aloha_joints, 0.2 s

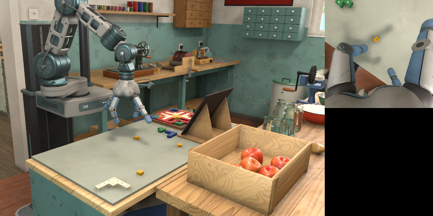R joints 62 -86 15 120 0 45 114, 438 -12 112, -1 0 -100, 0 -100 0, 85, tips 0 -52 158, 124 0 138, 0 52 157, -124 0 138. Torso joints 590. Base. Camera 1312 -853 507, -61 74 -28, 77 64 3
[1.079, -1.496, 0.256, 2.097, -0.005, 0.794, 1.989, 0.53, 0.000, -0.052, 0.158, 0.124, 0.000, 0.138, 0.000, 0.052, 0.157, -0.124, 0.000, 0.138, 0.590, 0.000, 0.000, 0.000]

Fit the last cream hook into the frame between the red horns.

[1.098, -1.361, 0.326, 2.011, 0.004, 0.806, 1.831, 0.53, 0.000, -0.052, 0.158, 0.124, 0.000, 0.138, 0.000, 0.052, 0.158, -0.124, 0.000, 0.138, 0.590, 0.000, 0.000, -0.001]
